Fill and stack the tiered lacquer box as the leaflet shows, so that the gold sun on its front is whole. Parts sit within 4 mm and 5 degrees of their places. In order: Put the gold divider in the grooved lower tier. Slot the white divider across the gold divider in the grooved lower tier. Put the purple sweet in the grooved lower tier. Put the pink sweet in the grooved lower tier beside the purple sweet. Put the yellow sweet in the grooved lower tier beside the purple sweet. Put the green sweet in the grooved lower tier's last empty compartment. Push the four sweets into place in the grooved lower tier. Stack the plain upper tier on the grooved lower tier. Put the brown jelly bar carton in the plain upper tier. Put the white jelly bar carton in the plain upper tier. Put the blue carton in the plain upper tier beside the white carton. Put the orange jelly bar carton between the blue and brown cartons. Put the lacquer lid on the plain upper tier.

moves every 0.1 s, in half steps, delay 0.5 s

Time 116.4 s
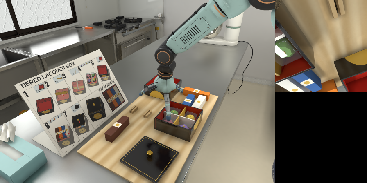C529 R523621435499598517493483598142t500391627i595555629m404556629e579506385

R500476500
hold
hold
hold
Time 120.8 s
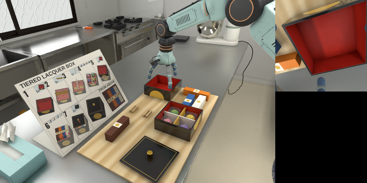C529 R529610475500600502481498598142t500419647i569540646m431540647e580520407

Rt500502501i489494501m510494501
Rt500503500i499500500m500500499
Rt500504499m497501499
R500506500t500500499
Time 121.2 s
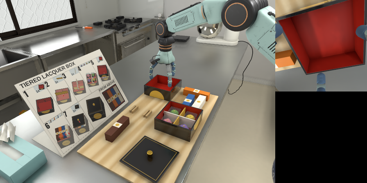C529 R530611478500600500478500598123t500428647i560534647m441534647e579524411

R500518500t500501499m498501500
R500532500
R499542502
R499540502
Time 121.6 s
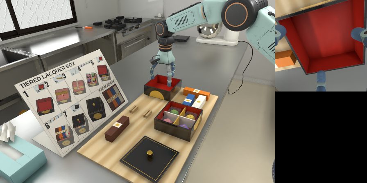C529 R529611478500600500478500598112t500432648i554531648m446531647e579524411

R500530500
R501518498
hold
hold
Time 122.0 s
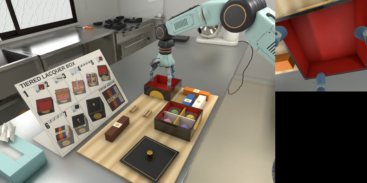C529 R529616478500600500478500598116t500434647i556533647m443533647e579525412

Rt500498500i502501499m498501500
Rt500489500i510506499m491506500
Ri510505500
hold
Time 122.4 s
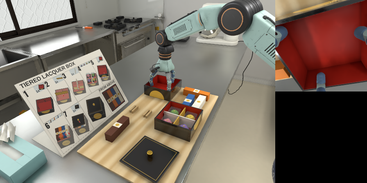C529 R529622478500600500478500598116t500434647i556533647m443533647e577528413

Rt500495499m496502499
Rt500494499i504503499m496503499
Rt500494498m495503498
Rt500493498i505504498m494504498
hold
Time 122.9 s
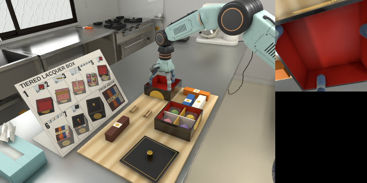C529 R529622478500600500478500598130t500427647i564537647m437536647e577528413

R500492500t500492498i506505498m493505498
R500480500t500491497i507505497
R498454499500500500500t500491497m492506497
R500430497500498500500t500490496i508506496m492507496
R504422480500486500500i509507496m491508496
R508428457500470500500t500489497
R511448431500454497500i510508495m490508495
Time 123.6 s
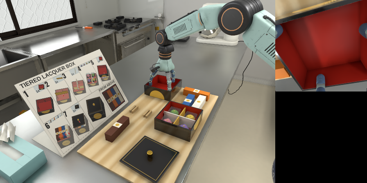C529 R529621478500600500478500598131t500426648i564536648m436536648e578528413

R514470415500442497500m490509495
R516486409500438497500i511508495m489509494
R516492406498438496500t500488496i511509495m488510494
R516494406498436496500i512509495
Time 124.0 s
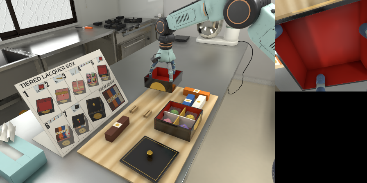C529 R530606475500600500471500596131t500426647i564536648m436536648e580522409

R516494406497436497500m487510494
R516494406497438497500t500487495i513510494m486511493
R516494406497436497500
R516494406495436496500t500486495i514510493m485511493
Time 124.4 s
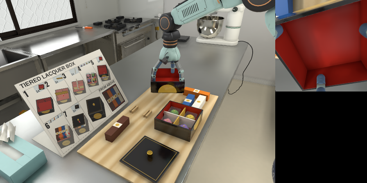C529 R533601456502600501433501574131t500427648i564536647m436536648e584509397

R515494408495438496500
R514498418497444497500i515510493m484511493
R512502432497454497500m484511492
R509510455497470497500i516510492
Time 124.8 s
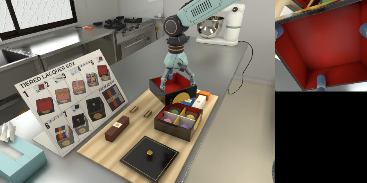C529 R536600435504600501406503534131t500427647i564537648m436537648e590499384

R502518478498486499500m483512491
R500516494i517511492m482512491
Rt500485495
Ri518511491m481512490
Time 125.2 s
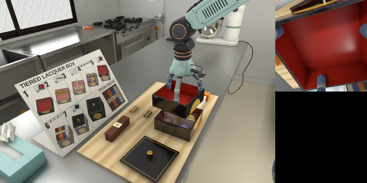C529 R540600417506600501401506489131t500428647i564537647m436537648e596493374

Rm480512490
Ri519512491
R501504498i519512490m479513489
R503510497498500499500i520512490
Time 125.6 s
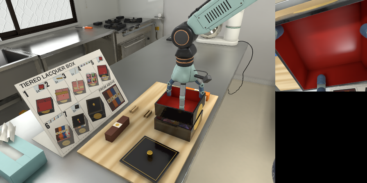C529 R540603412507600501403507478131t500428647i564537647m436537648e597492372

R501510498m478513489
R500508500i521512489m478513488
R497504500m477513488
R493500499t500484495i522512489
R490500497
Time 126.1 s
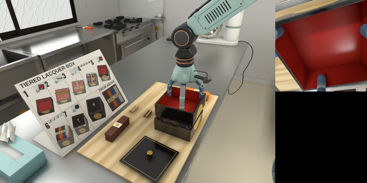C529 R540603412507600501403507479131t500428647i564538647m436538647e597493372

R491500498i523512488m476514487
R496502499500500503500
R503506500499500507500i524512488m475514487
R504508501498500509500i524513487m475514486
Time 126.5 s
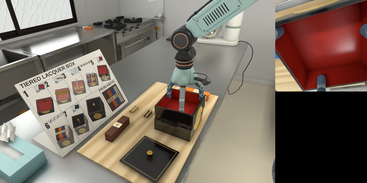C529 R540605412507600500403507479131t500428647i564538647m436538647e596493373

R504508501499500507500i525513487m474515486
R503504500499500504500i526513486m474515485
R503502500
Rm473515485
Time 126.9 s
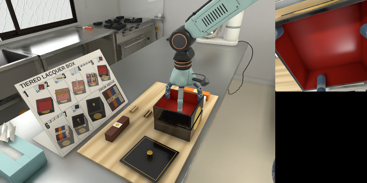C529 R539606411506600501402506479131t500428647i564538648m436537648e595494373

Rt500483494i526513485m473515484
Ri527513485
Rm472515484
Rt500486496i516508493m483509492
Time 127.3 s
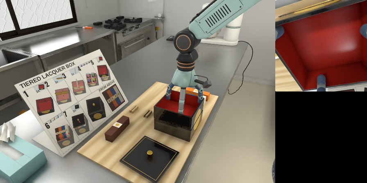C529 R540607412502600500402501479131t500428647i564538647m436538648e596493373

Rt500501499i496498500m501497499
Rt500499497i496499499m499498498
Rt500497496m498498497
Rt500502499i495498499m503498499
Rt500505501i498499500m506498500
Rt500507503m507499502
Rt500501502m503500502
